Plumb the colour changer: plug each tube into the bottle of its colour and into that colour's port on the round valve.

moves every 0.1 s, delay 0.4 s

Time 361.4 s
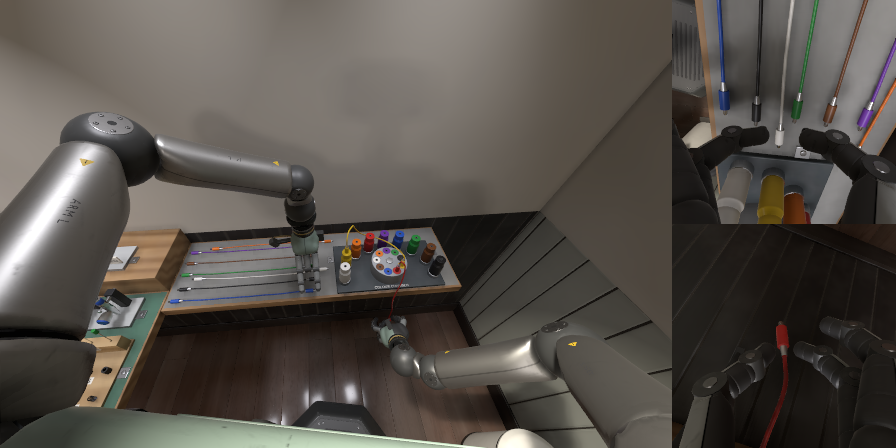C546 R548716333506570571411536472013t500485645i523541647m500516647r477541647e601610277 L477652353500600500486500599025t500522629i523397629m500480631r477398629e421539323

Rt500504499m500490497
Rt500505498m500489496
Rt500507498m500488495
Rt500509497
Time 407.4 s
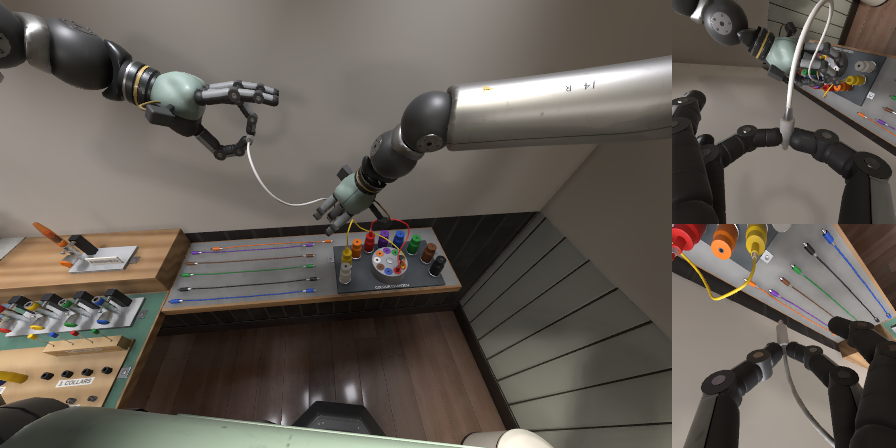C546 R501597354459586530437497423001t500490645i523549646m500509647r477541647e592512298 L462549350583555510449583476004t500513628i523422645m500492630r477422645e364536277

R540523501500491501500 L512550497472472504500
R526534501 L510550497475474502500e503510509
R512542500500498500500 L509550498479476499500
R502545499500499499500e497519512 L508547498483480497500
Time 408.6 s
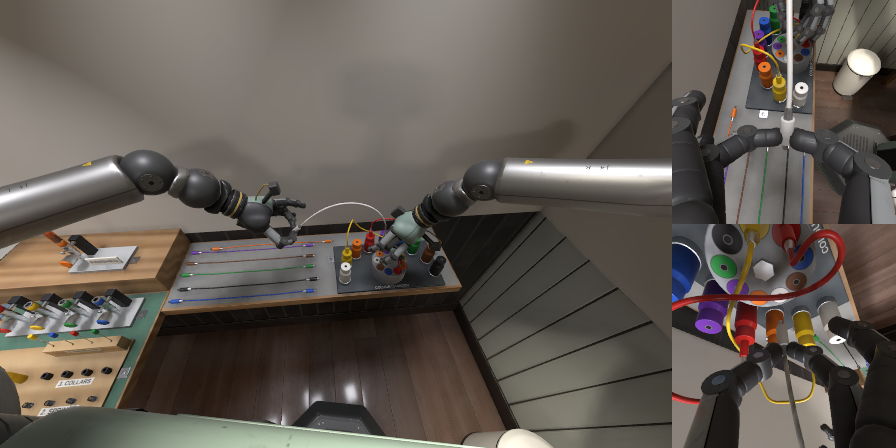C546 R533630356453586518457495410001t500490645i523549646m500509647r477541647e615534292 L474611348573567513513505401004t500513628i523422645m500492630r477422645e367552285

hold
R499504499500500501500
R498509499
R499510498
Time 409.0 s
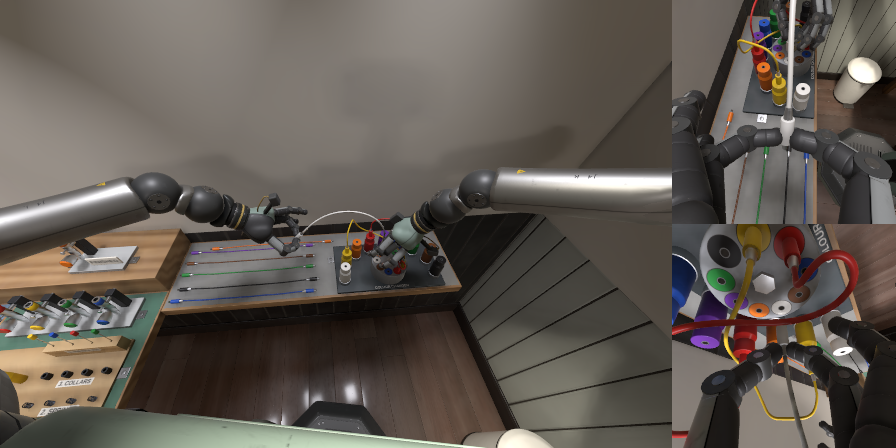C546 R533634356453586518457495410001t500490645i523549646m500509647r477541647e615537293 L475616348577563514514506401004t500513628i523422645m500492630r477422645e366556283

R500509498
R500506499
R501504499
R501503499
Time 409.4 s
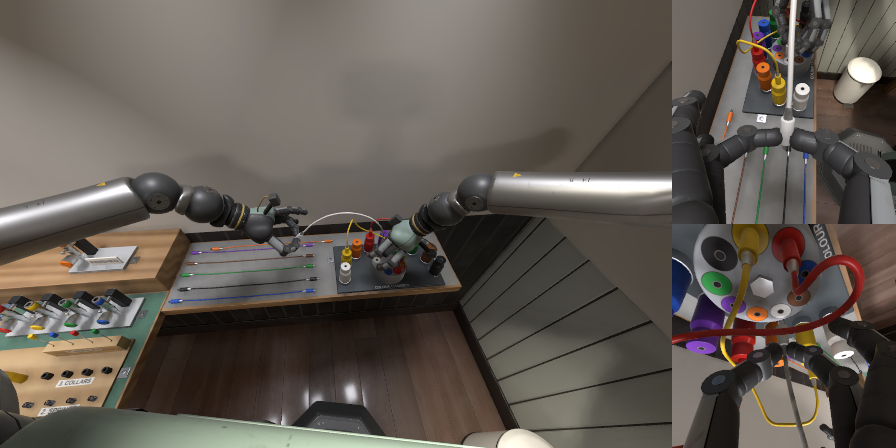C546 R532636356452586518457495410001t500490645i523549646m500509647r477541647e615539293 L475615348577563514514506401004t500513628i523422645m500492630r477422645e366556283

R500502499
R500503499t500501500m500495497
R501504499m500493495
Rm500491495
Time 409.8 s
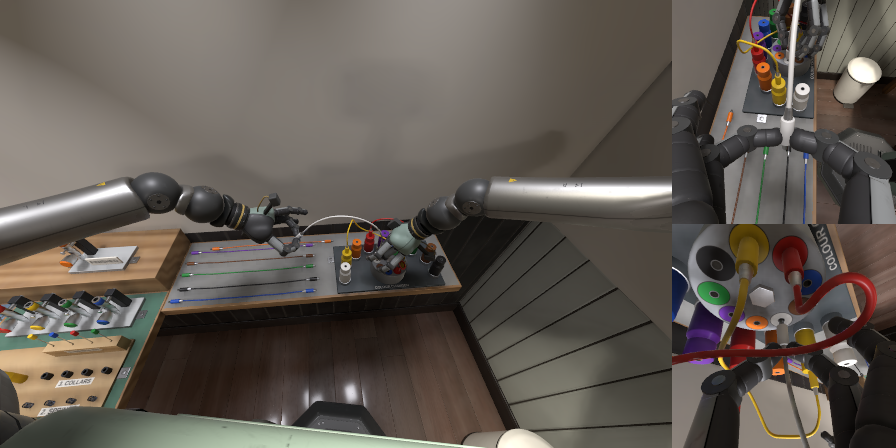C546 R532639356452586518457495410001t500490645i523549646m500509647r477541647e614541294 L475615348577563514514506401004t500513628i523422645m500492630r477422645e366556283

R501503498499500500500t500503500m500488494
Rt500504499m500486494
Rt500506498m500486495
hold
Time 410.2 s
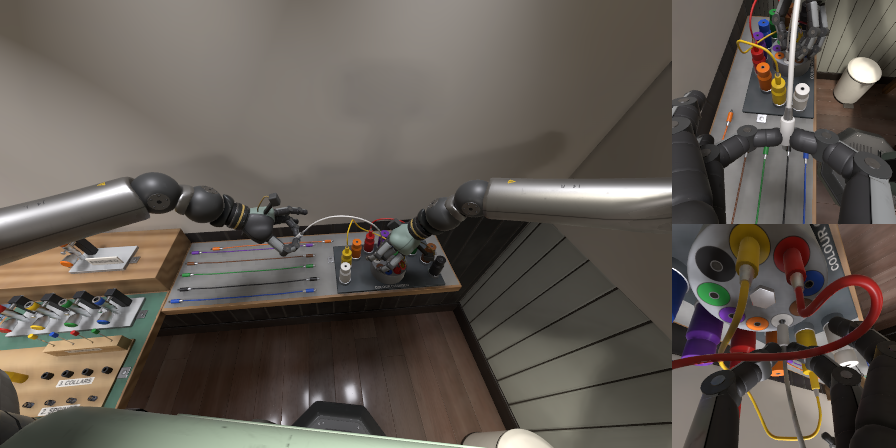C546 R532639356452586519457495410003t500489645i523549646m500509646r477541647e614541294 L475615348577563514514506401004t500513628i523422645m500492630r477422645e366556284

hold
R500501497t500504498m500498500
R500500497t500507497m500497499
R500499498t500509496m500495499
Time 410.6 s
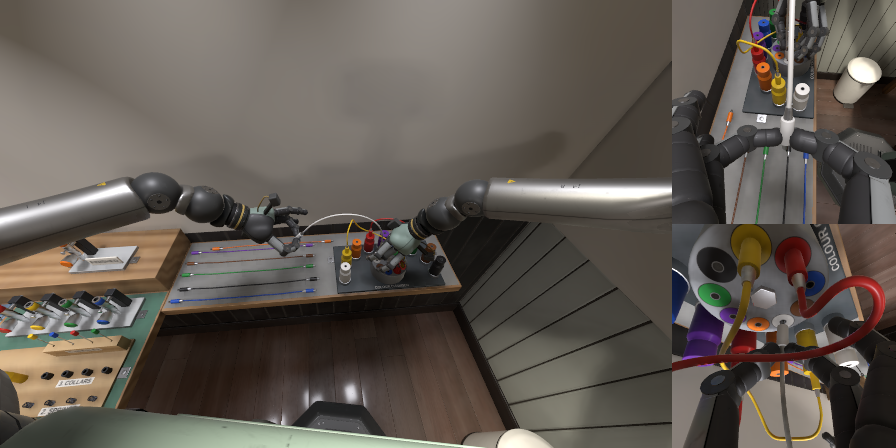C546 R532639356452586518457495410002t500488646i523549646m500507646r477541647e614541294 L475616348577563514514506401004t500513628i523422645m500492630r477422645e366556284

Rt500510496m500492497
Rt500511495m500489495
Rm500485493
hold
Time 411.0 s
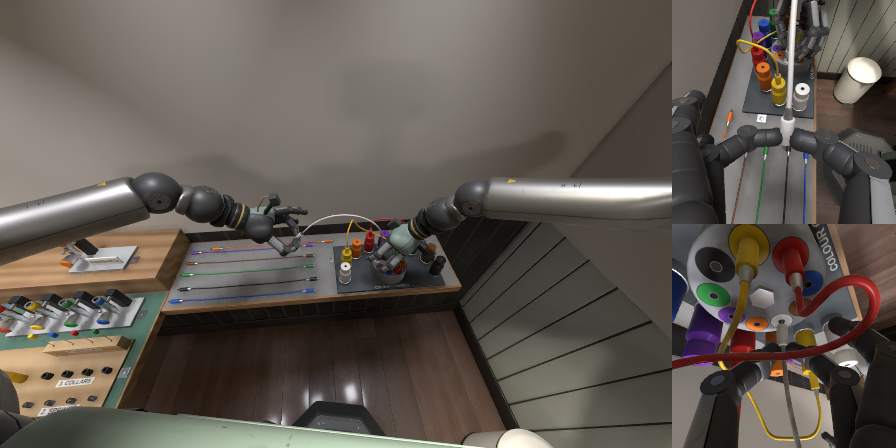C546 R532639356452586518457495410003t500489645i523549646m500509647r477541647e614541294 L475616348577563514514506401004t500513628i523422645m500492630r477422645e366556284

hold
Rt500503499i500534495m500493497r500537497
Rt500511495i500549487m500481491r500557486
Rt500518490i500536490m500470482r500544489
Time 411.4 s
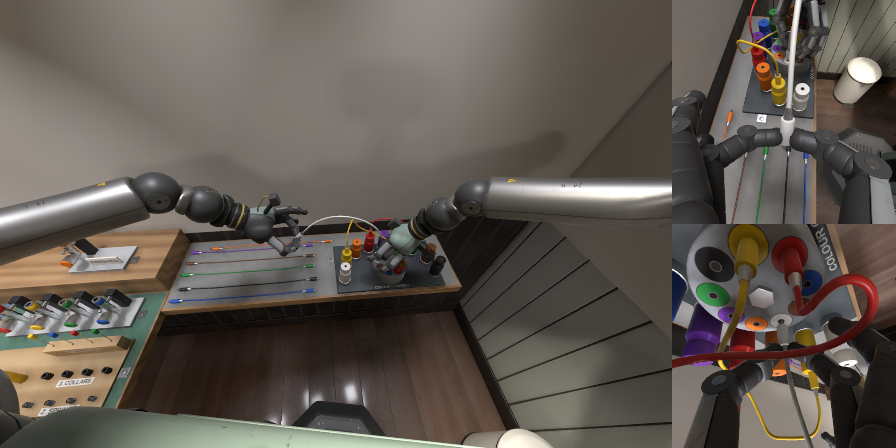C546 R532639356452586518457494410001t500491644i523549646m500510647r477541647e614541294 L475615348577563514514506401004t500513628i523422645m500492630r477422645e366556284

Rt500521489i500509497m500467480r500515495
Ri500493504r500494503
Rt500520489i500493504r500493504
hold
Ri500492503r500492503
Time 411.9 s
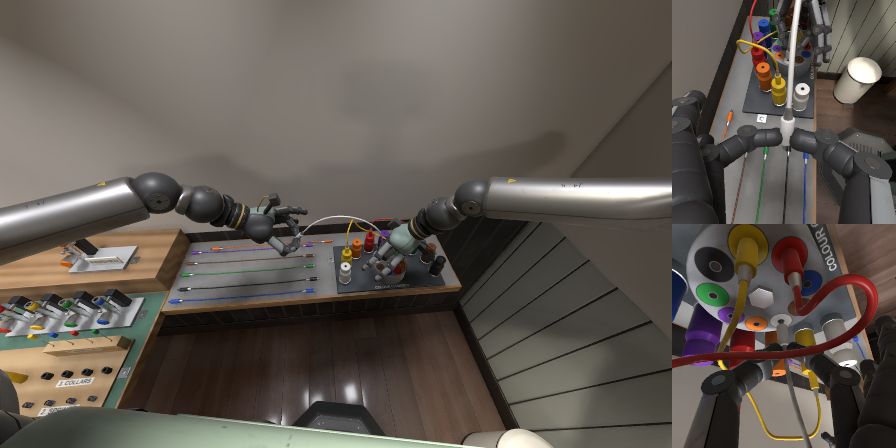C546 R532639356452586518457494410001t500491644i523590638m500509646r477589639e614541294 L475615348577563514514506401004t500513628i523422645m500492630r477422645e366556284

Ri500490505r500491504
Ri500488505r500487506
Ri500489504r500487505
Rr500486505
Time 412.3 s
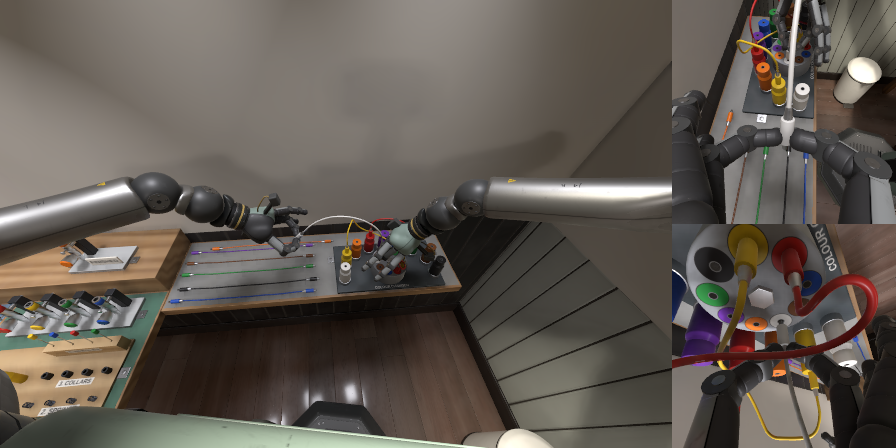C546 R532639356452586518457494410000t500491644i523584642m500509646r477584642e614541294 L475615348577563514514506401004t500513628i523422645m500492630r477422645e366556284

Ri500494501
Ri500495501r500493501
Ri500495501r500495500
hold
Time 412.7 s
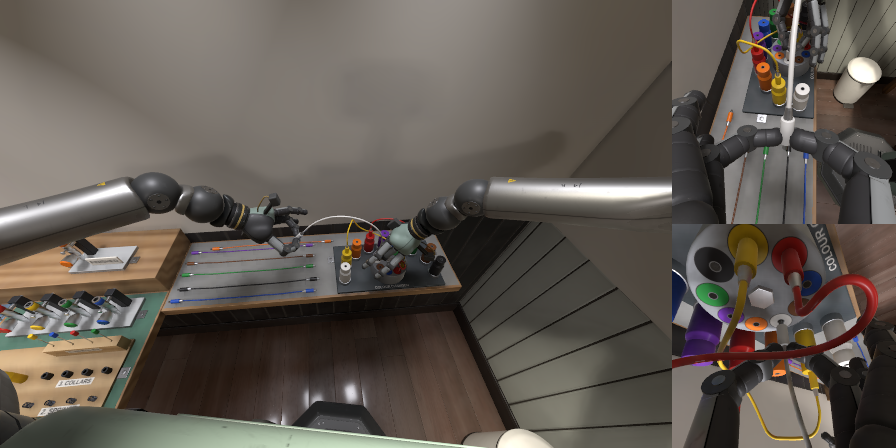C546 R532639356452586518457494410000t500491644i523574646m500509646r477574647e614541294 L475615348577563514514506401004t500513628i523422645m500492630r477422645e366556284

hold
R500504499
R501509499
R502514498
R503518498
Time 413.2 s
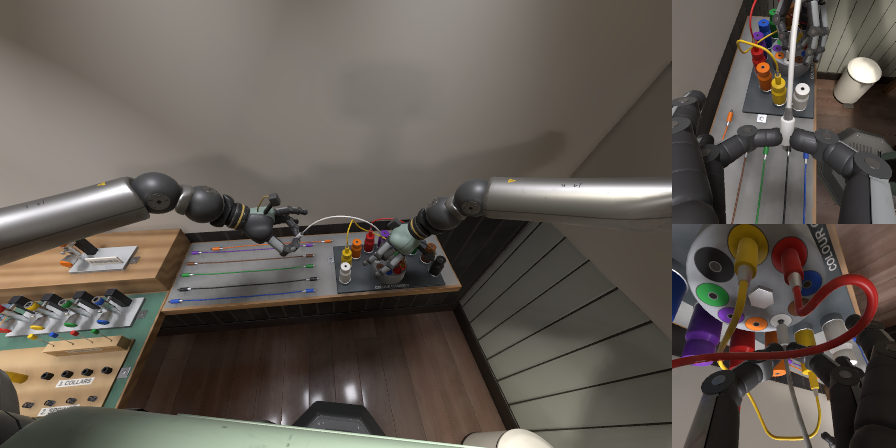C546 R532639356452586518457494410000t500491644i523564649m500509646r477559650e614541294 L475615348577563514514506401004t500513628i523422645m500492630r477422645e366556284

R504520497t500515492i500496500m500474486r500494500
R504522497
Ri500496500r500494500
Ri500496500r500495500
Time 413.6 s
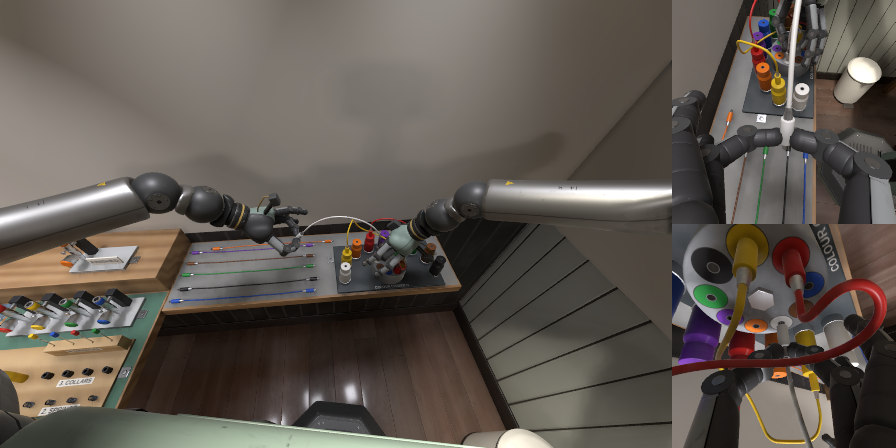C546 R532640356451585518457495410000t500492644i523564649m500509646r477559650e614542295 L475615348577563514514506401004t500513628i523422645m500492630r477422645e366556284

R502512497r500495500e497501503
R501507497t500511495i500496499m500481492r500495499e496498503
R501503498
R500501498
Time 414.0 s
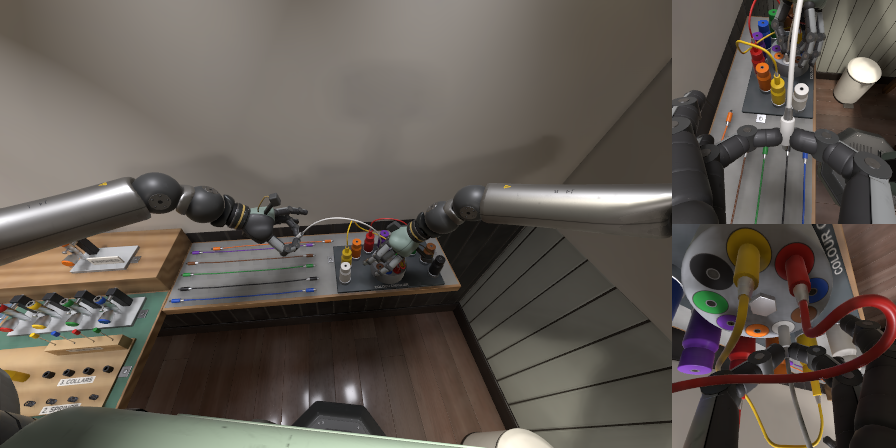C546 R532642357451585519457495410000t500492643i523559649m500510645r477553650e614544296 L475616348577563514514506401004t500513628i523422645m500492630r477422645e366556285

R500501498
Ri500495499r500495499
R500501498
Ri500495499m500482492r500495499
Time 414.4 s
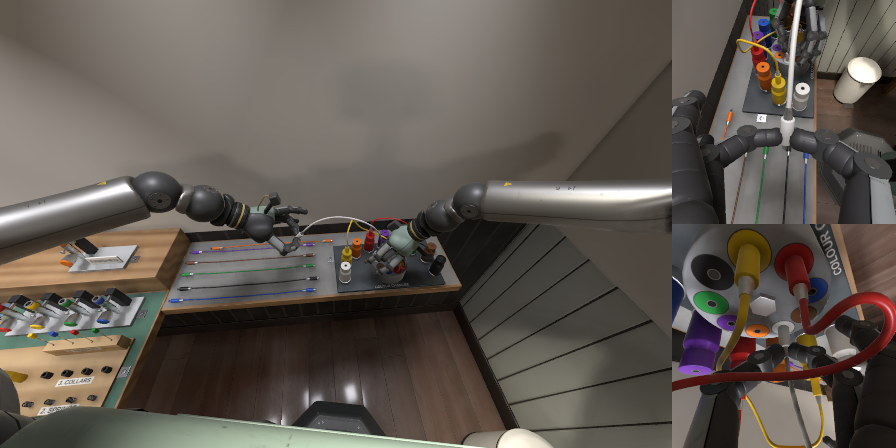C546 R532641356451585518457494410001t500492643i523555648m500510646r477547649e614542295 L475615348577563514514506401004t500513628i523422645m500492630r477422645e366556284

Rt500496500i500499499m500501499r500498498
Rt500492498m500505499
Rt500493497m500505499
Rt500493497m500505499
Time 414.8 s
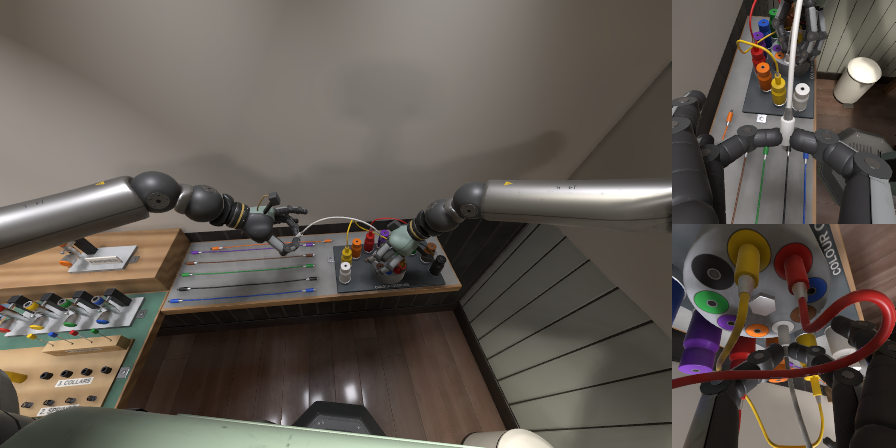C546 R532641356452586518457494410001t500492643i523550647m500510646r477543648e613542295 L475615348577563514514506401004t500513628i523422645m500492630r477422645e366556284

Rt500488500m500507500
Rt500491503m500509502
Rt500494504m500507502
Rt500497503
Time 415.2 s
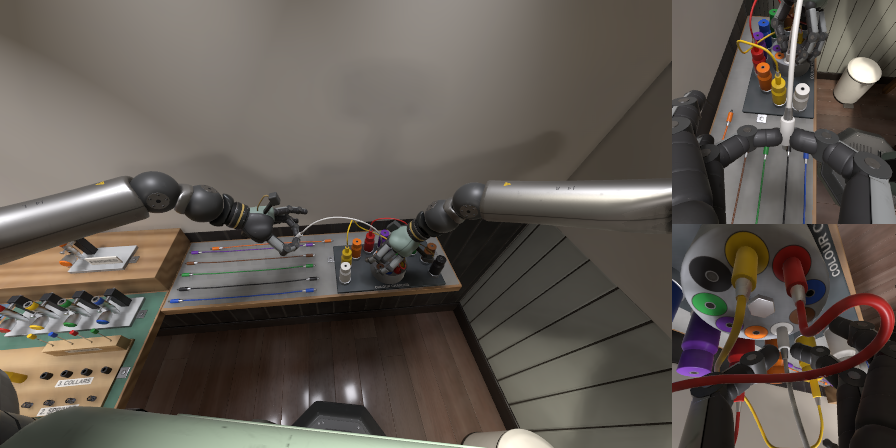C546 R532642356452586518457494410011t500486641i523549646m500514645r477541647e613542295 L475615348577563514514506401004t500513628i523422645m500492630r477422645e366556283

Rt500499502m500501501
hold
hold
hold
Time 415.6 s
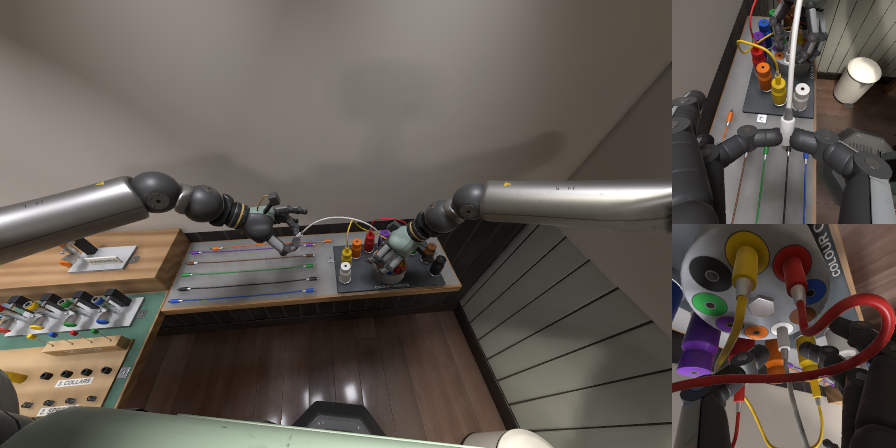C546 R532642356452586518457494410029t500476644i523549646m500523646r477541647e613542295 L475615348577563514514506401004t500513628i523422645m500492630r477422645e366556283

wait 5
R504489497
R509476495
R516465493500501501500
R523458491499503501500
R526454489499503501500e518478474
R526453489499503502500
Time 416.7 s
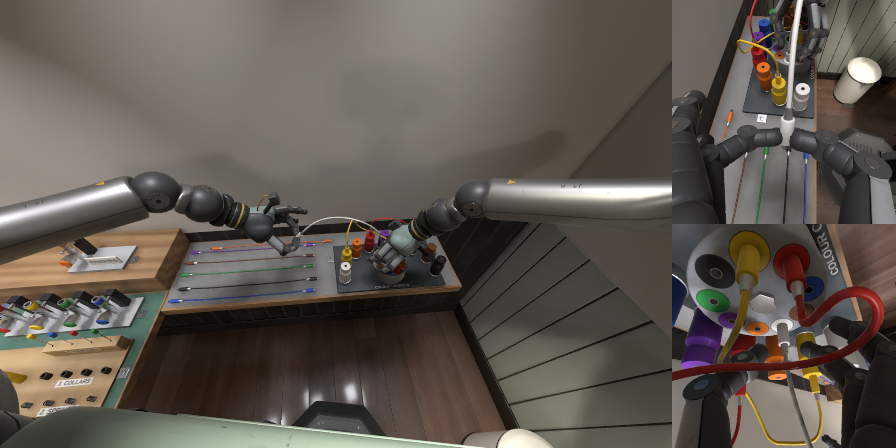C546 R533638355452586518457495410030t500476645i523549646m500523647r477541647e614541294 L475615347577563514514506401004t500513628i523422645m500492630r477422645e366556283

R525453488498504502500
R521454486497506502500
R506456482496512505500
R489461476494518507500
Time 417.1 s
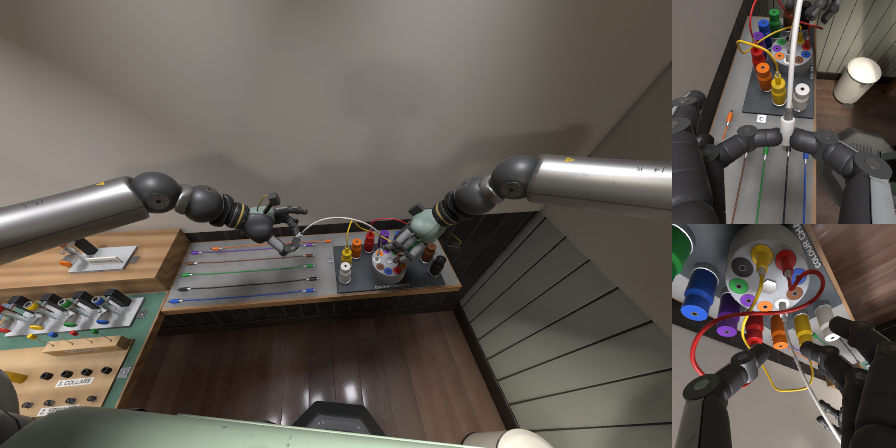C546 R543620352451585519453493412030t500476645i523549646m500523647r477541647e622533284 L475615348577563514514506401004t500513628i523422645m500492630r477422645e366556283

R472472472492523509500e506496486
R459482471491525510500e500495497
R453489474491525510500e494495509
R450492477491525511500e487492518
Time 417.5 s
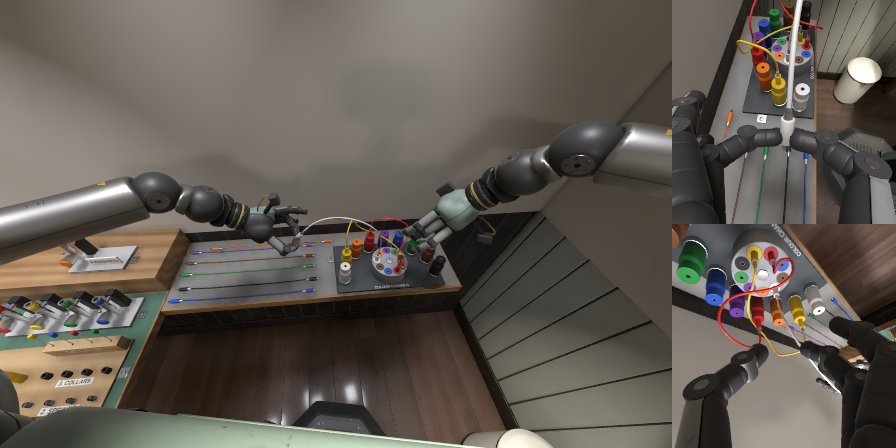C546 R548601345449583523442486420030t500476645i523549646m500523647r477541647e630528270 L474615348577563514514506401004t500513628i523422645m500492630r477422645e365556284

R449496483492524510500e479487528
R447499487492523510500e468484537
R446501492493521509500e459483543
R446503495493520509500e451484544
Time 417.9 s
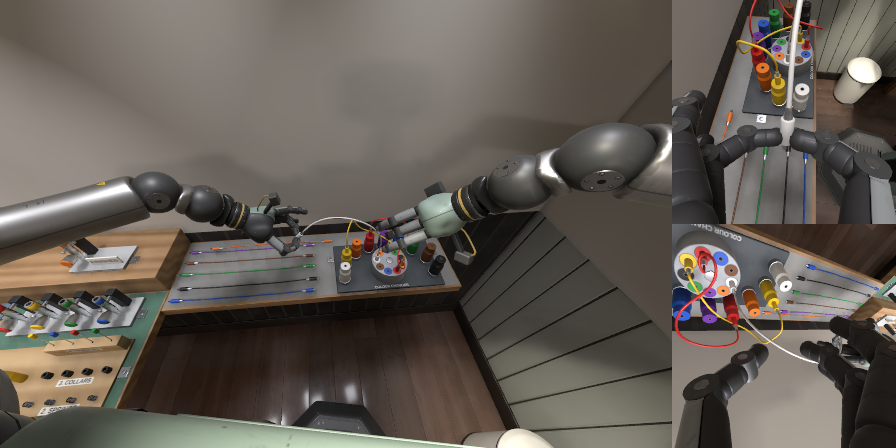C546 R531594334447579532420467449030t500476645i523549646m500523647r477541647e631526268 L475615348577563514514506401004t500513628i523422645m500492630r477422645e366556284

R446504496493520509500e442484542
R447505498494520508500
R456507507495517507500
R466509516496512505500
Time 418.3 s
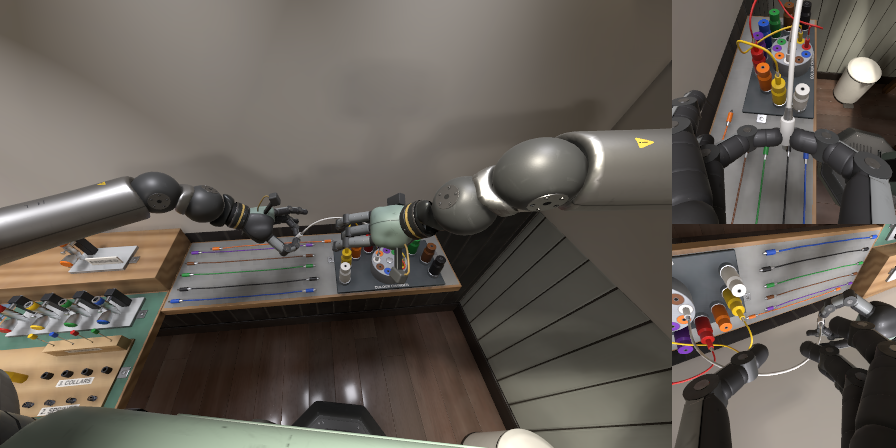C546 R507594330449575541414452481030t500476645i523549646m500523647r477541647e618519283 L475615348577563514514506401004t500513628i523422645m500492630r477422645e366556284

R480512524498506503500
R490514527e488515512
R493515523
R491515517
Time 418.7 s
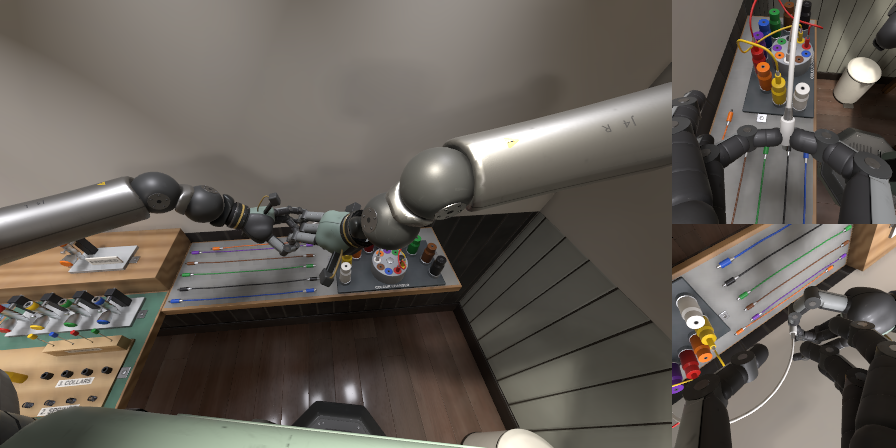C546 R486597332452574547419442508030t500476645i523549646m500523647r477541647e593514299 L475615348577563514514506401004t500513628i523422645m500492630r477422645e366556284

R491514512
R492511509
R496506505
R500501501
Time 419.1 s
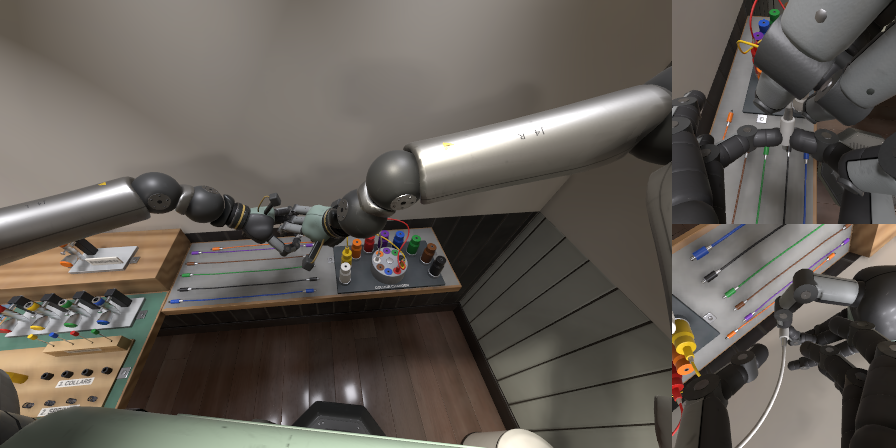C546 R480603343453574548420441512030t500476645i523549646m500523647r477541647e584519305 L475616348577563514514506401004t500513628i523422645m500492630r477422645e366556284

hold
hold
hold
hold
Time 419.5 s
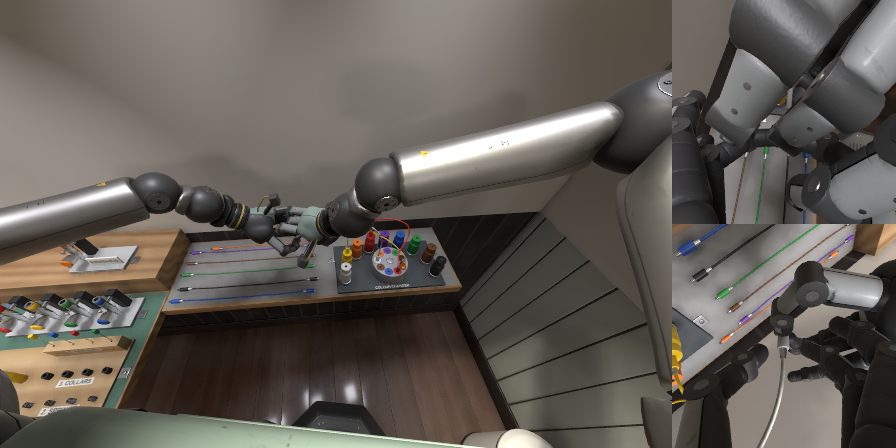C546 R477608346453574548420441512030t500476645i523549646m500523647r477541647e581524308 L475616347577563514514506401004t500513628i523422645m500492630r477422645e366556283

Rt500515500i500492500m500490500
hold
Ri500493500m500490500
Rm500489499
Rt500506499m500492498
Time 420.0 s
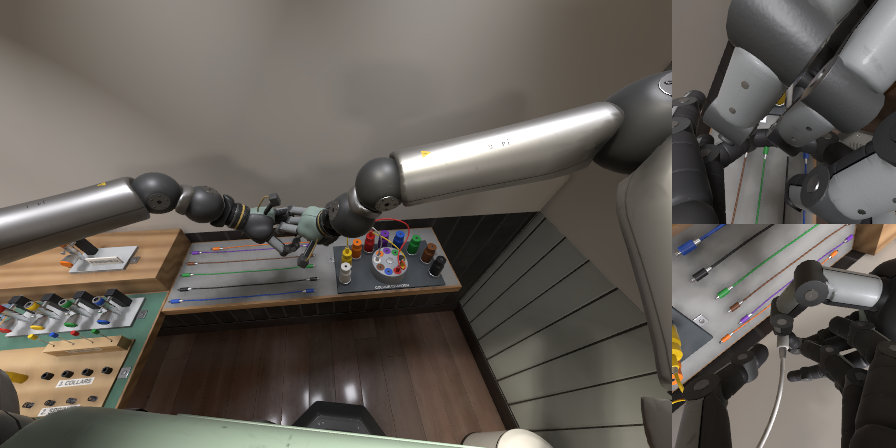C546 R477607346452574548420441511030t500476645i523549646m500523647r477541647e581524308 L475616348577563514514506401004t500513628i523422645m500492630r477422645e366556284

Rt500508498m500490497
Rt500510497m500489496
Rt500512496
Rt500513495
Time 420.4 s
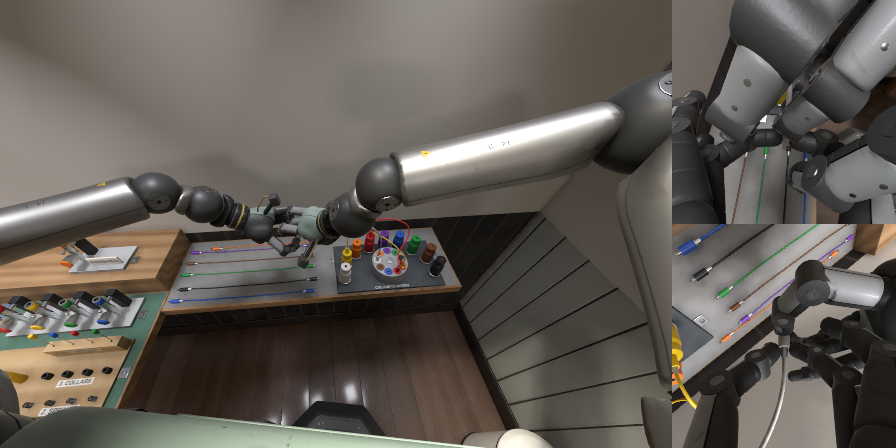C546 R477607346452574548420441511006t500488646i523542646m500512647r477541647e581524308 L475616348577563514514506401004t500513628i523422645m500492630r477422645e366556283

Rt500513494
Rt500513494
hold
Rt500504498i500526500m500492497r500526500
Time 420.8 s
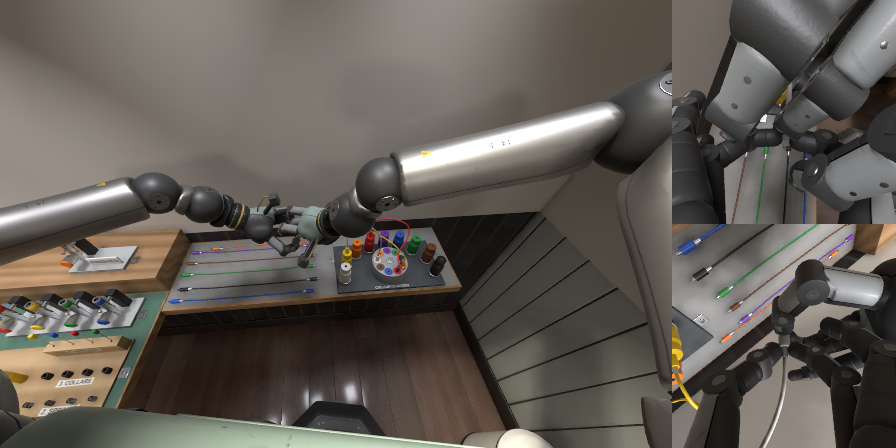C546 R477607346453574548420441512004t500490646i523541646m500511647r477541647e581524308 L475616348577563514514506401004t500513628i523422645m500492630r477422645e366556283

Rt500506497i500558485m500489495r500558485
Ri500551486r500551486
Ri500530487r500537486
Rt500505498i500515491r500528486 Lt500484489
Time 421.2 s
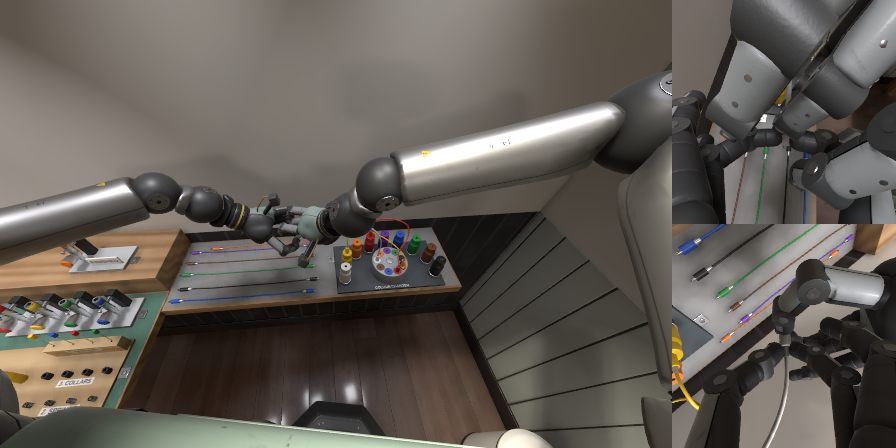C546 R477607346453574548420441511003t500491645i523542647m500512648r477542647e581524308 L475616348577563514514506401004t500513628i523422645m500492630r477422645e366556283

Ri500513492r500525486
hold
hold
Rr500523488
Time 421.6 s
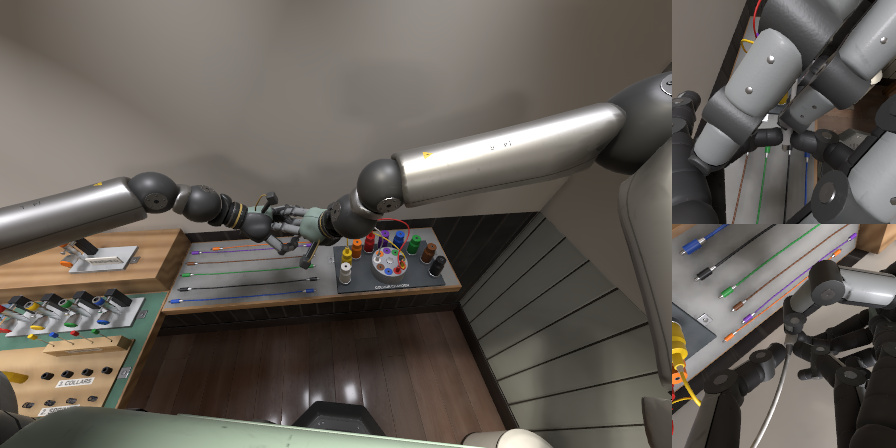C546 R478608346453574549420441512005t500493644i523583643m500516648r477571648e582524308 L473615348577562515515505401004t500514629i523418643m500492630r477422645e366556283

hold
Ri500513492
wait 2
Ri500495502r500499499
Ri500491504r500488503
Ri500487505m500485495r500488503
Rt500505498i500486505m500490496r500489502
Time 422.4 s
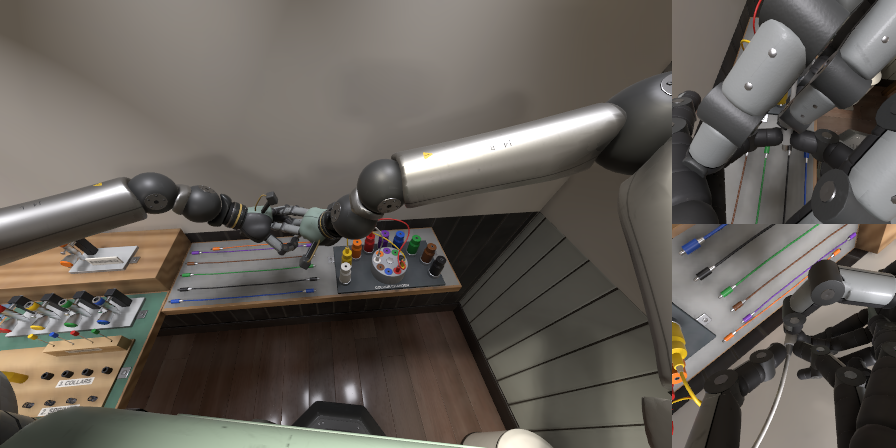C546 R478608346453574549420441512005t500493644i523582643m500516648r477573647e582524308 L474615348577562515515505401004t500514629i523419643m500492630r477422645e366556283

Rm500492497r500492501
Ri500491502r500493500
Rm500493498r500495500
Ri500496500r500495500
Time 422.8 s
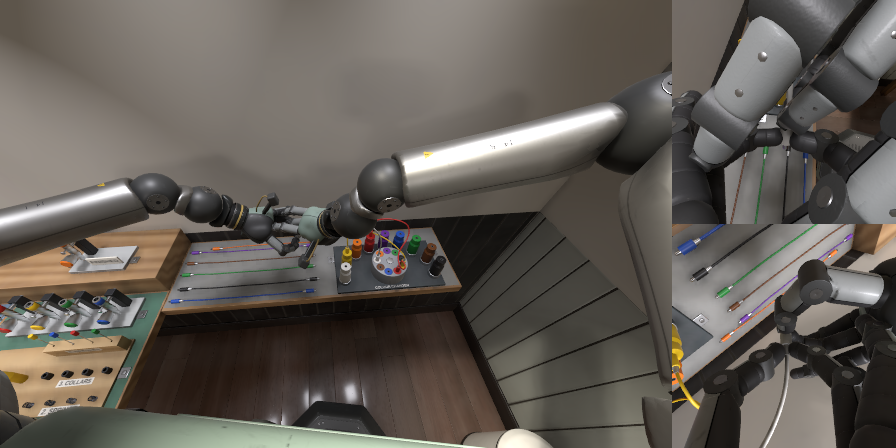C546 R478607346452573549420440511002t500492644i523571648m500511647r477560650e582524308 L474616348577562514514505401004t500513628i523420644m500492630r477422645e366556283

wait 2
Rt500491499i500498499m500506499r500499499
Rt500493498
Rt500493497i500497499r500499499
Rt500493497i500496500m500506500r500498499
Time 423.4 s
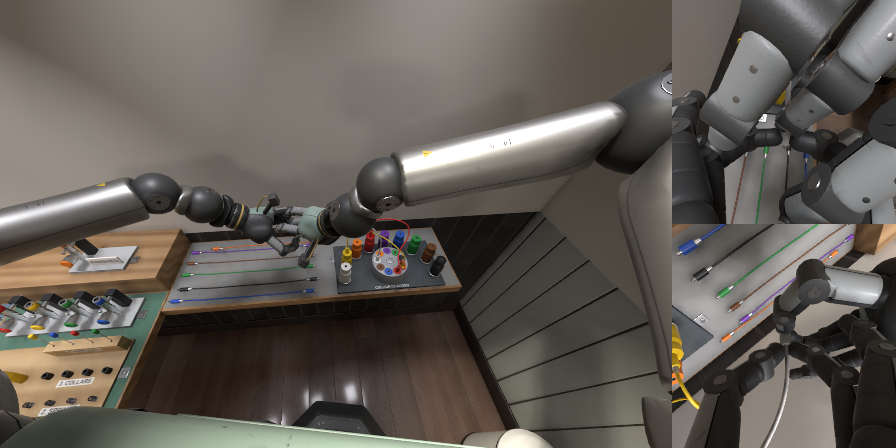C546 R478607346452574548420441511002t500492644i523559650m500512647r477550650e581524308 L474616348577563514514505401004t500513628i523422645m500492630r477422645e366556283

Rt500491500i500495500m500503501r500497499
Rt500494503i500495500r500497499
Ri500496499r500497499
Ri500496499r500497499
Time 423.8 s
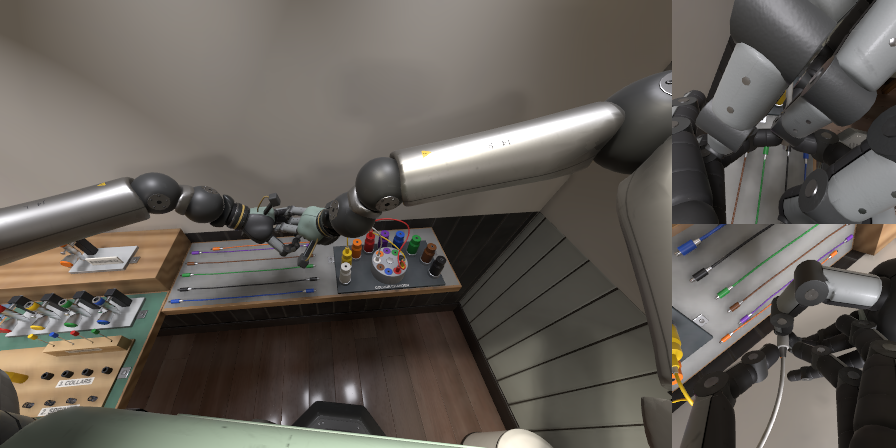C546 R477607346452574548420441511012t500486643i523556650m500516646r477549649e581524308 L475616348577563514514506401004t500513628i523422645m500492630r477422645e366556284

Ri500496499m500500499r500497499
Ri500496499r500497499
Ri500496499
Ri500496499
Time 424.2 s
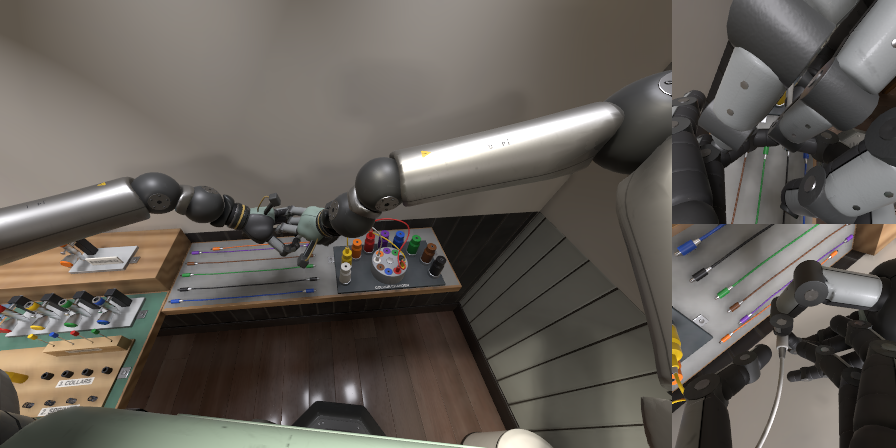C546 R477607346452574548420441511023t500478644i523549649m500519647r477544648e581524308 L475616348577563514514506401004t500513628i523422645m500492630r477422645e366556284

Ri500496499
Ri500497499
hold
R501499499
R502499500499500500500
R502499500498500500500
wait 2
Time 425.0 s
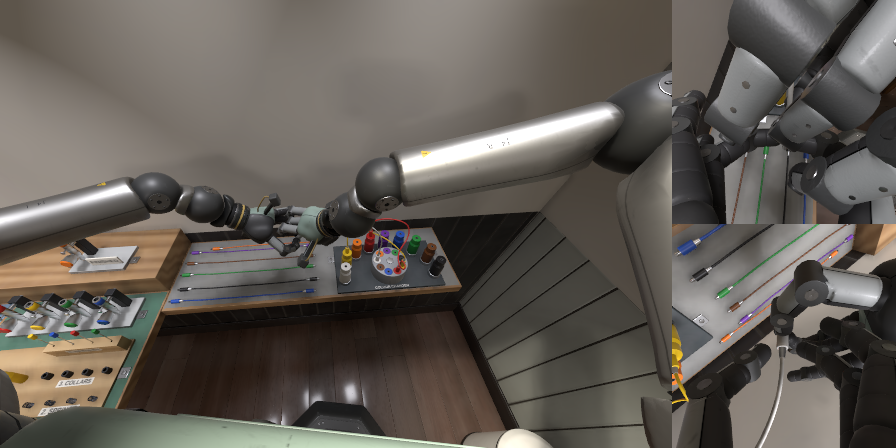C546 R477607346452574548420441511023t500478645i523541647m500519646r477541647e581524308 L475616348577563514514506401004t500513628i523422645m500492630r477422645e366556284

hold
Rt500502500m500497500
Rt500511501m500494501
Rt500511500m500494500
Rm500493500
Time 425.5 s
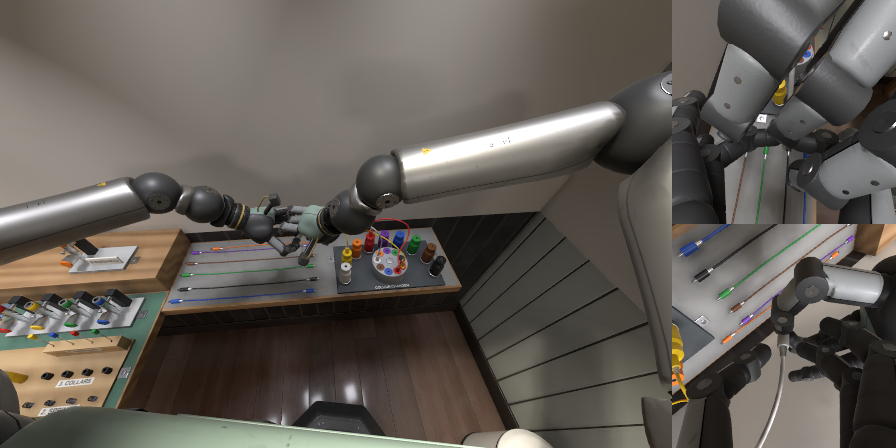C546 R477607347452575547420441513023t500478645i523541647m500519646r477541647e581524308 L475616348577563514514506401004t500513628i523422645m500492630r477422645e366556284

Rm500491499
Rt500506500m500493499 Lt500485491
Rt500508499m500491498
Rt500510498m500489496
Rt500511497m500488495
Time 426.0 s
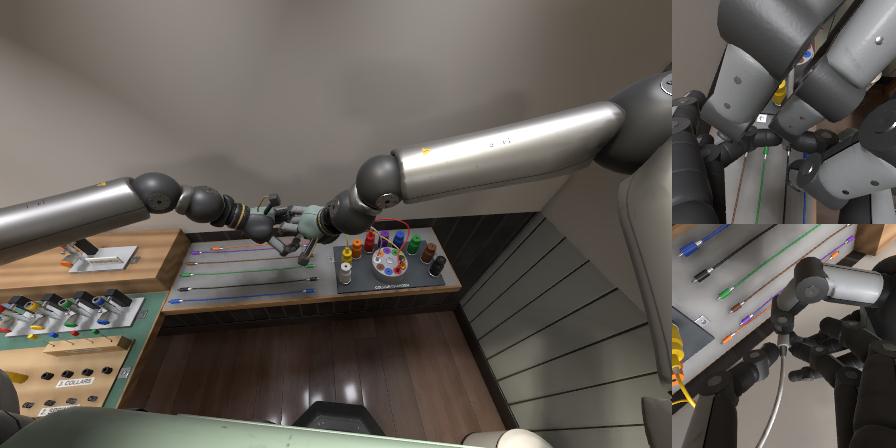C546 R477607347453575547420441513008t500487645i523541647m500513647r477541647e581524308 L475616348577563514514506401004t500513628i523422645m500492630r477422645e366556284

Rt500512495m500488495
Rt500511494
Rt500511493
Rt500506497i500526500m500493497r500526500
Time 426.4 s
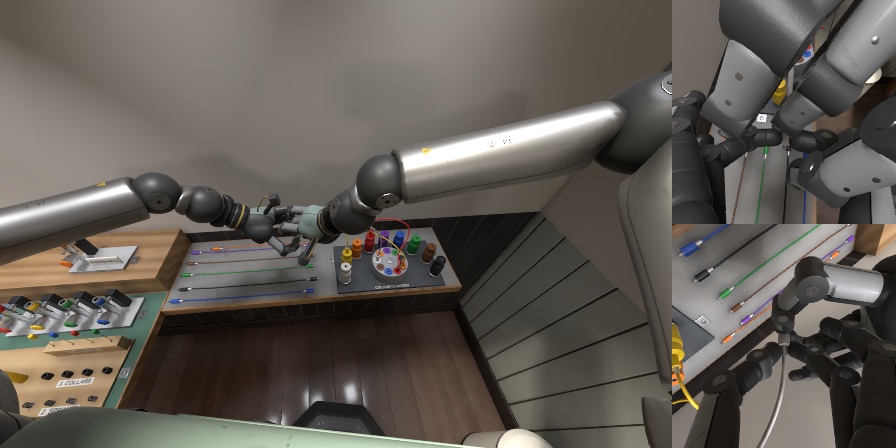C546 R478607347453575547420441513004t500489646i523541647m500511647r477541647e582524308 L475616348577563514514506401004t500513628i523422645m500492630r477422645e366556283

Rt500514494i500557486m500481491r500557486
Rt500521490i500546489m500470483r500546489
Rt500523488i500520493m500466480r500528492
Rt500519490i500505498m500468482r500519493
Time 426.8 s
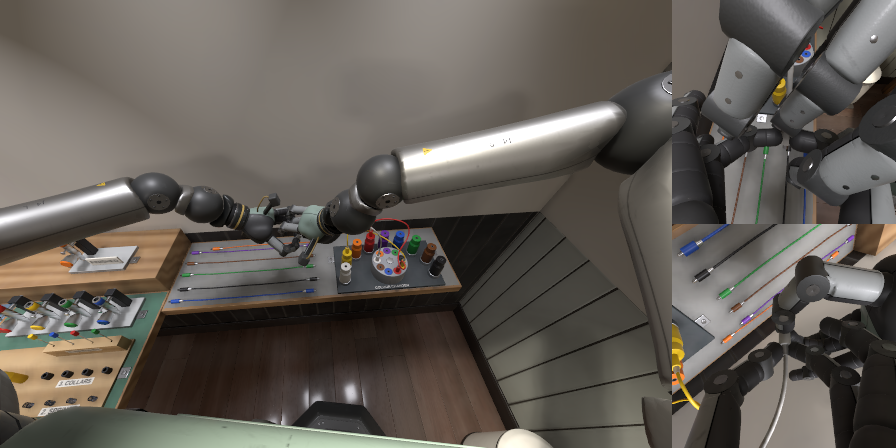C546 R478607347453574547420441513002t500491645i523541647m500511647r477541647e582524308 L475616348577563514514506401004t500513628i523422645m500492630r477422645e366556283

Rt500519489i500503499m500466481r500517494
Ri500502499m500465480r500517494
Rt500520489i500496501r500504497
Ri500495501r500493501
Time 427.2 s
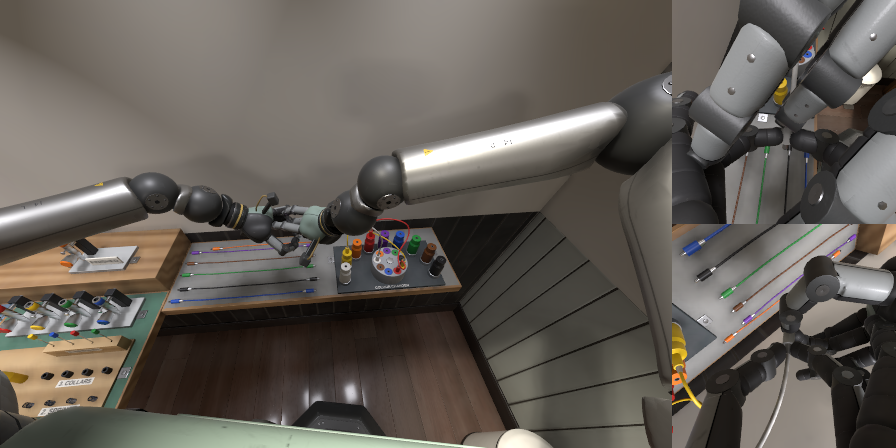C546 R478608347453575547420441513001t500494644i523579644m500512647r477565649e582524308 L474615348577562515514505401004t500514629i523418643m500492631r477422645e366556283

Ri500486505r500493501
R499499498500500500500i500486504r500492501
Ri500487504
R500499498
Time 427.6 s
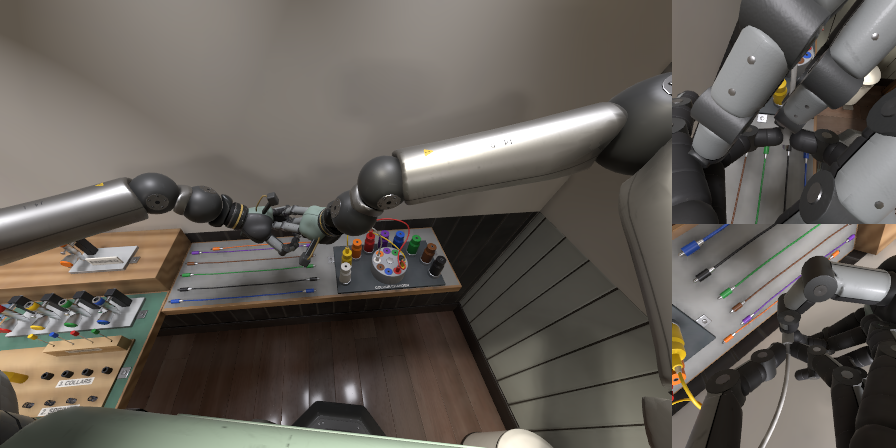C546 R478608347453574547420441513000t500494644i523576646m500512647r477562650e582524308 L474615348577562514514505401004t500514629i523418643m500492630r477422645e366556283

Ri500494501r500496499
Ri500496500
hold
hold
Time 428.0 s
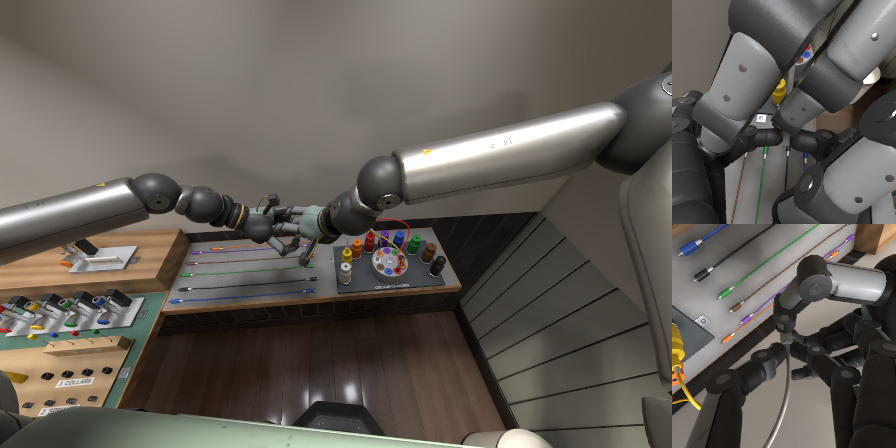C546 R478607347452574547420441513000t500494644i523562650m500511647r477552651e582524308 L474616347577562514514505401004t500514628i523422645m500492630r477422645e366556283

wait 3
Lt500492496m500515489
Lt500500501m500501500
Lt500501500m500500501
Lm500500499
Lt500501499m500500499
